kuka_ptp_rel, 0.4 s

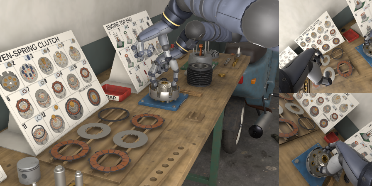R joints 74 19 -74 96 45 -80 57, 577 18 76, 0 2 -100, 96 28 0, 54, tips 14 12 125, 24 80 126, 6 82 125, -10 41 59, -22 40 53. L joints 126 57 -113 111 80 -70 59, 549 254 224, 0 0 -100, -100 -4 0, 30, tips 16 -16 107, 16 -78 108, 6 -44 74, -10 -40 66, -21 -39 59. Torso joints 636. Base. Camera 221 1205 532, 33 -87 -37, -93 -36 0

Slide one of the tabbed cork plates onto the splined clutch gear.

R: PTP_REL {A1 0.50, A2 -0.10, A3 0.38, A4 0.01, A5 0.51, A6 -0.52, A7 -0.17}
R: GRIP(54.2)
R: SET_thumb({thumb_x 1.0, thumb_y 0.9, thumb_z 0.0})
R: SET_index({index_x -1.0, index_y 0.3, index_z 0.0})
R: SET_ring({ring_x 0.1, ring_y -1.0, ring_z 6.1})
R: SET_little({little_x -0.6, little_y 0.1, little_z 2.3})
L: GRIP(30.2)
